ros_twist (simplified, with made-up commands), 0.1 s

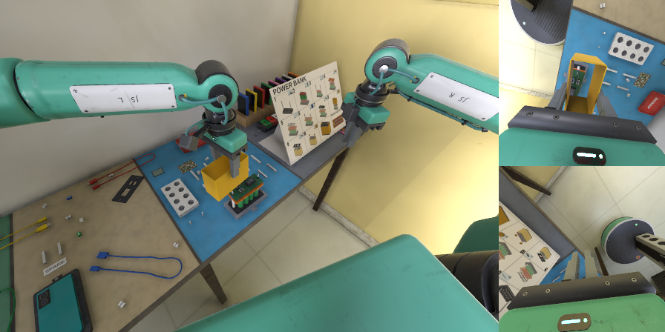R 437 -438 212, 0 0 -100, -99 14 0, 11. L 466 -83 200, 0 0 -100, 88 48 0, 54. Base. Camera 130 -29 559, 65 -23 -73, -33 -94 0

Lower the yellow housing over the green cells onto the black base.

right_twist: {linear: {x: 0.000, y: -0.003, z: -0.001}, angular: {x: 0.00, y: 0.00, z: 0.00}}
right_gripper: {position: 0.011}
left_twist: {linear: {x: 0.004, y: -0.027, z: 0.001}, angular: {x: -0.03, y: -0.01, z: -0.03}}
left_gripper: {position: 0.048}
cmd_vel: {linear: {x: 0.000, y: 0.000}, angular: {z: 0.00}}
